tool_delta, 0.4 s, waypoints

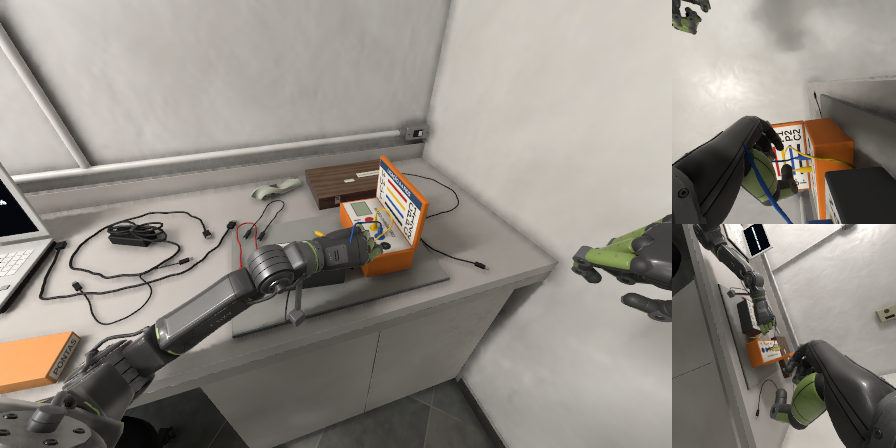R 306 249 191, 4 87 49, -79 -27 55, 14, tips 17 27 106, 17 68 108, 6 44 74, -10 40 66, -21 39 60. L 53 408 434, 31 44 84, -94 26 22, 12, tips 17 -27 107, 17 -66 108, 7 -43 74, -10 -41 66, -21 -39 60. Base. Camera 1439, 0 63 78, 100 0 0

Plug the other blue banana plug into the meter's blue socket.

R500500500500500500501t500500500i500500500m500500499r500500499l500500500 L501502504499523510499t500500499i499500500m500500500r500500499l500499500 B500500500
